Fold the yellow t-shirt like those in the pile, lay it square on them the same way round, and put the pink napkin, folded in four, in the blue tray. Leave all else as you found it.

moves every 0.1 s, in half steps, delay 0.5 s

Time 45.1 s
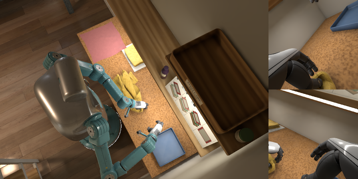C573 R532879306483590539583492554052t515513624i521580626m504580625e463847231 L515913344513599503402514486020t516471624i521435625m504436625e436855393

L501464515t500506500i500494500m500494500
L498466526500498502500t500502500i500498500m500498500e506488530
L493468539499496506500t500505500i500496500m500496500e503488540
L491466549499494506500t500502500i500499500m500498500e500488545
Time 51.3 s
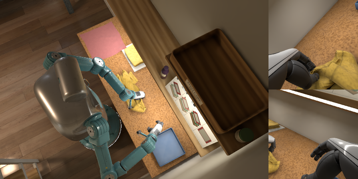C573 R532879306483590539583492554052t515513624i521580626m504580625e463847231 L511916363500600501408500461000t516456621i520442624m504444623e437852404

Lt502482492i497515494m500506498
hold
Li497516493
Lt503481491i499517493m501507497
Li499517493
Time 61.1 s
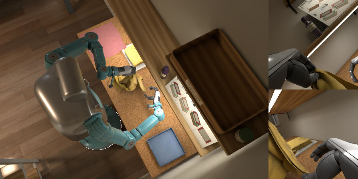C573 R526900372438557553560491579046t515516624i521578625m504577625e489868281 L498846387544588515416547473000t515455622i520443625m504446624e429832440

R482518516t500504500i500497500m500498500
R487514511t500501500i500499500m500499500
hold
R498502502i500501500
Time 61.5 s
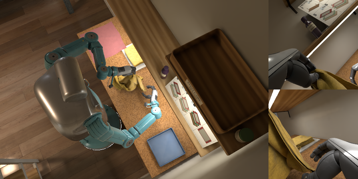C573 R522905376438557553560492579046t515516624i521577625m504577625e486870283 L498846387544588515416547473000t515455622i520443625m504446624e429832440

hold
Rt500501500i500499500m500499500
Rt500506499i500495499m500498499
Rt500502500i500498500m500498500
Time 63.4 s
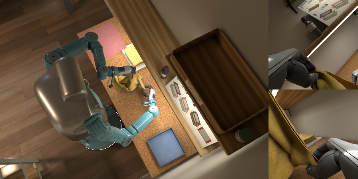C573 R518908379438557553560492579005t517542619i521558622m504566623e483871286 L498846387544588515416547473000t515455622i520443625m504446624e429832440

Rt502514494
hold
Rt502515494i500485495m500496499
hold
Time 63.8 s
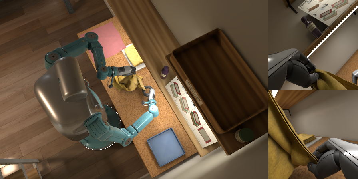C573 R518908379438557553560492579000t516545619i521558623m504559622e483871286 L498846387544588515416547473000t515455622i520443625m504446624e429832440

Rt502516493m500495499
Rt502516493i498484494m500495499
Ri498484493
Rt502517492i498483493m500494498
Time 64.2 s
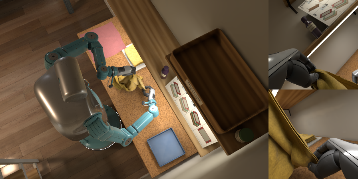C573 R518908379438557553560492579000t516545620i520558624m504557623e483871286 L498846387544588515416547473000t515455622i520443625m504446624e429832440

Rt503518492
hold
hold
Ri501482492m501494497
hold
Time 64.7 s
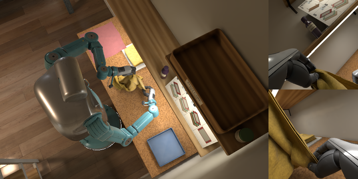C573 R518908379438557553560492579000t515545621i521557625m504556624e483871286 L498846387544588514416547473000t515455622i520443625m504446624e429832440

Rt503518491m501493497
Rt502518491
Ri495484493
hold
hold
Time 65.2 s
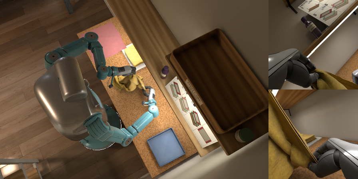C573 R518908379438557553560492579000t516545621i522556625m504556624e483871286 L498846387544588515416547473000t515455622i520443625m504446624e429832440

Rt502519491
R500498498
R500494492498500498500 L497502505498502502500
R500488484499502496500 L492504510493504503500
R501482478497504495500i495483492 L486508515491504504500e472498525
R502478472495504495500 L484510519489506506500
R503474466495504495500 L483510521486506507500
R502472462495504493500 L481512522484506509500
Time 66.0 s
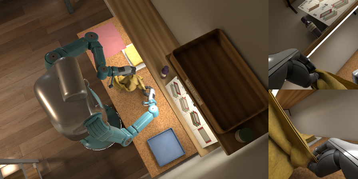C573 R518908379438557553560492579000t516546621i524555625m504555624e483871286 L498846387544588514416547473000t515455622i520443625m504446624e429832440

R501470459495504493500m501491496 L478512524484508509500
R501468459495504493500 L478512526484508509500
R500466461493506492500 L480514524484506509500
R500466461493506494500 L481514522484506507500
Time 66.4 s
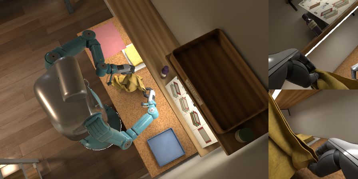C573 R518905375441561553562491578000t513546621i519556625m504556624e482871280 L495848389542590508414543473000t515455622i520443625m504446624e424832444

R498468463495506495500 L484514519486506507500
R495468468495504495500 L484514517486506507500
R492464472495504497500 L487512513489506506500
R492460474495506497500 L488510510489504504500
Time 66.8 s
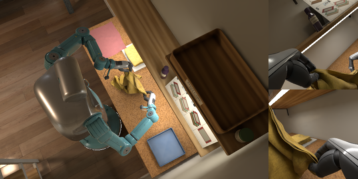C573 R519899366446565553564491576000t513546621i517556625m504557625e481869270 L491850394537593495410534473000t515455622i520443625m504446624e413832451

R487458475495506497500 L490510506491504504500
R485454474495506497500 L491512504491504504500
R485452474496506499500 L490514506491504504500
R485450474496506499500 L489514506491504504500
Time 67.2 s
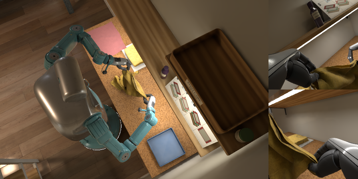C573 R519892358452570552567491574000t513546621i517556625m504557625e480866261 L487853398531594483407526473000t516455622i520443625m504446624e403832455

R485450476495506497500 L489512506491504502500
R485452476495506497500 L491512504491504502500
R486454479496506499500 L491512504491504502500e482492506
R486456479496506499500 L491510502493504503500
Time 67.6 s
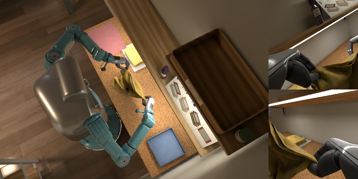C573 R517883353456574551570492571000t513546621i517556625m504557625e479862253 L485855399528593475406522475000t516455622i520443625m504446624e398832456

R488460481496506499500 L493508505493502503500
R489464483496504499500 L493508503493502503500
R490472488496504499500 L495506503495502503500
R492480490 L496506501
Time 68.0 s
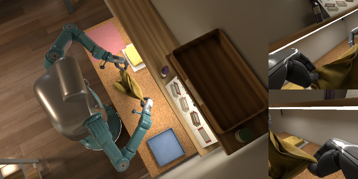C573 R514873348460576551573493568000t513546621i517556625m504557625e478858247 L482858400525592469404518476000t516455622i520443625m504446624e393832457

R497488495
R498496498 L498500500498500500500
hold
L500500500
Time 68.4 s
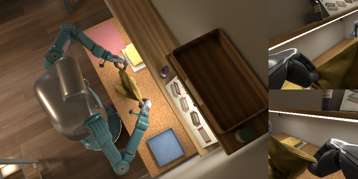C573 R511864343463578550576494565000t513546621i517556625m504557625e479855244 L480860400523590463404515477000t516455622i520443625m504446624e390831458

hold
R502494500e498494502 L500494500e499500496
R502482500e500480498 L500482500e498498491
R500470500500500498500e504462493 L500470500e497490487
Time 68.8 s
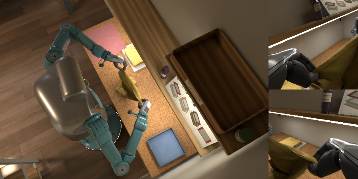C573 R510861342463579550577495564000t513546621i517556625m504557625e479854243 L480861400522590462403514478000t516455622i520443625m504446624e389831459

R498462498e504452491 L500462500e497482487
R498452500e508448492 L500452500e496474489
R500448500e511448494 L500450500e498470489
R500454500e507450495 L500454500e498468491
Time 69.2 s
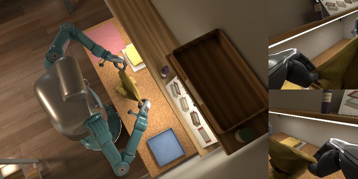C573 R510861342463578550577495564000t513546621i517556625m504557625e479854243 L480860400522590462404514478000t516455622i520443625m504446624e388831458

R500460500e503454497 L500458500e498468491
R500460500e503454497 L500458500e498468491
R500460500e503454497 L500462500e498468491
R500462500e500456498 L500464500e495468493
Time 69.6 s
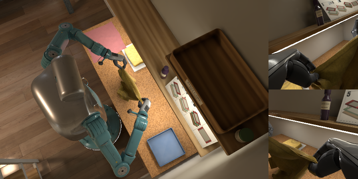C573 R510853342464579550577494564000t513546621i517556625m504557625e480844241 L480852400522590462404514478000t516455622i520443625m504446624e387828456

R500460500e500456498 L500460500e497466493
R500460500e500454498 L500460500e497466493
R500460500e503454497 L500458500e498466491
R500458500e503454497 L500458500e499466494
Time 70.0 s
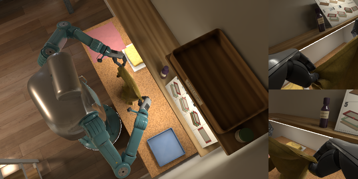C573 R510843342464579550577494564000t513546621i517556625m504557625e481834240 L480843400522590462403514478000t516455622i520443625m504446624e387821454

R502460500e502456498 L500462500e497466493
R502460500e502454498 L500460500e497466493
R500458500e503452497 L500456500e500466492
R500458500e503452497 L500458500e500468492
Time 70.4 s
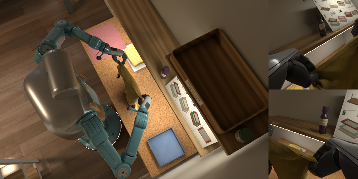C573 R510835342464579550577494564000t513546621i517556625m504557625e482825240 L480834400522590462404514478000t516455622i520443625m504446624e386814453

R500460500e503452497 L500462500e498468491
R500460500e503452497 L500460500e498468491
R500464500e501452496 L500464502e498470491
R500474500e497456495 L500474500e494476489
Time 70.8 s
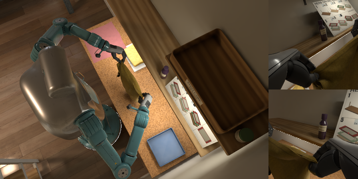C573 R510826342464579550577494564000t513546621i517556625m504557625e482815239 L480826400522590462404514478000t516455622i520443625m504446624e386807451

R500486498e499470496 L500486500e496490489
Le500502492
hold
hold
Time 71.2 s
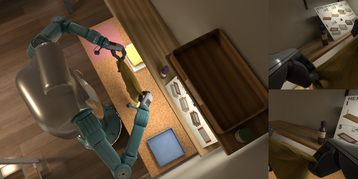C573 R510817342464579550577494564000t513546621i517556625m504557625e483805238 L480817400522590462404514478000t516455622i520443625m504446624e386800450

hold
hold
R500498500
hold
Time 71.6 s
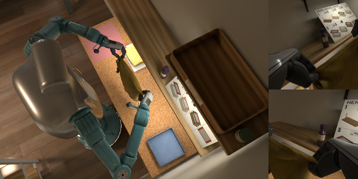C573 R510814342464579550577494564000t513546621i517556625m504557625e482798237 L480814400522590462404514478000t516455622i520443625m504446624e385797447

hold
hold
hold
hold
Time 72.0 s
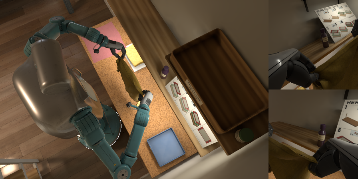C573 R510814342464579550577494564000t513546621i517556625m504557625e482799237 L480813400522590462404514478000t516455622i520443625m504446624e385797447

hold
hold
hold
hold
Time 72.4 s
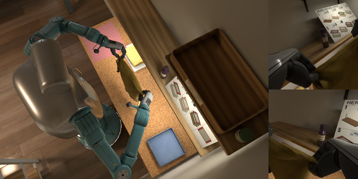C573 R510814342464579550577494564000t513546621i517556625m504557625e483799237 L480813400522590462404514478000t516455622i520443625m504446624e385797447

hold
hold
hold
hold
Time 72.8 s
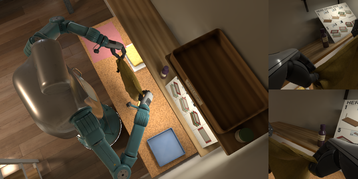C573 R510814342464579550577494564000t513546621i517556625m504557625e483799237 L480813400522590462404514478000t516455622i520443625m504446624e385797447

hold
hold
hold
hold
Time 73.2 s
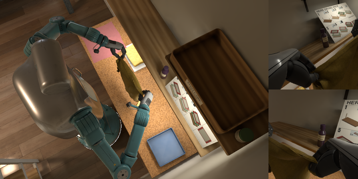C573 R510814342464579550577494564000t513546621i517556625m504557625e483799237 L480813400522590462404514478000t516455622i520443625m504446624e385797447

hold
hold
hold
hold
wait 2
